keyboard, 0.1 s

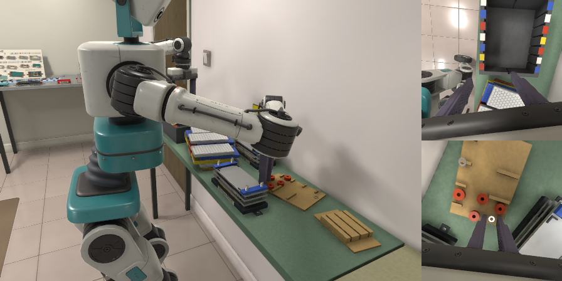R 197 475 842, 0 100 0, -63 0 -78, 23. L -117 323 1230, 0 100 0, 77 0 64, 91. Base. Camera 500, 1 37 93, 100 -2 0

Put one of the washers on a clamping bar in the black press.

R> f1
